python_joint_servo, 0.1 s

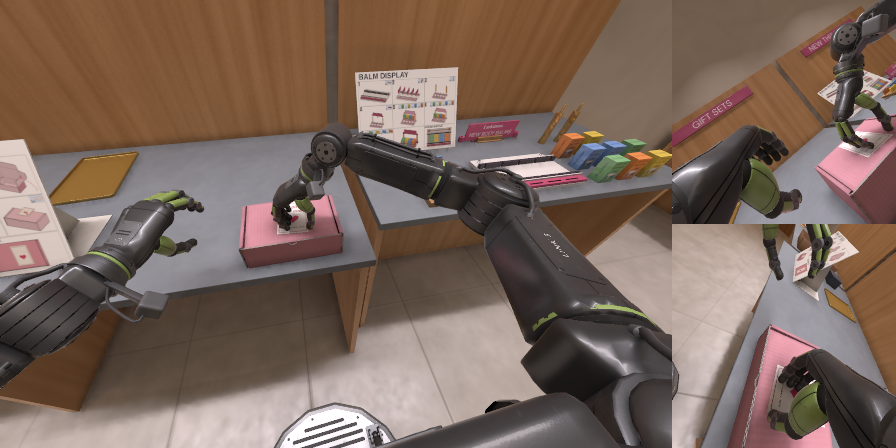R joints 80 26 -75 86 86 -69 -13, 518 -22 941, -2 -9 -100, 34 94 -10, 40, tips 15 19 124, 22 73 125, 4 75 125, -13 75 122, -27 77 109. L joints 25 63 -29 138 15 -44 53, 476 175 1027, 65 -26 -71, -66 28 -70, 50, tips 15 -14 124, 21 -79 126, 4 -79 125, -12 -80 121, -28 -82 109. Torso joints 386. Base. Camera 100 -17 1357, 68 -16 -71, -23 -97 0
right.servo_j([1.397, 0.456, -1.305, 1.501, 1.509, -1.204, -0.231])
right.gripper.move(0.040)
right.move_thumb(0.015, 0.019, 0.124)
right.move_index(0.022, 0.073, 0.125)
right.move_middle(0.004, 0.075, 0.125)
right.move_ring(-0.013, 0.075, 0.122)
right.move_little(-0.027, 0.077, 0.109)
left.servo_j([0.443, 1.092, -0.509, 2.415, 0.269, -0.772, 0.929])
left.gripper.move(0.050)
left.move_thumb(0.015, -0.014, 0.124)
left.move_index(0.021, -0.079, 0.126)
left.move_middle(0.004, -0.079, 0.125)
left.move_ring(-0.012, -0.080, 0.121)
left.move_little(-0.028, -0.082, 0.109)
torso.move(0.386)
base.move(0.000, 0.000, 0.000)

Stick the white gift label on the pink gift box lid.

right.servo_j([1.392, 0.453, -1.310, 1.489, 1.514, -1.214, -0.241])
right.gripper.move(0.041)
right.move_thumb(0.015, 0.018, 0.125)
right.move_index(0.021, 0.074, 0.125)
right.move_ring(-0.012, 0.075, 0.121)
right.move_little(-0.028, 0.077, 0.109)
left.servo_j([0.447, 1.089, -0.513, 2.411, 0.270, -0.772, 0.926])
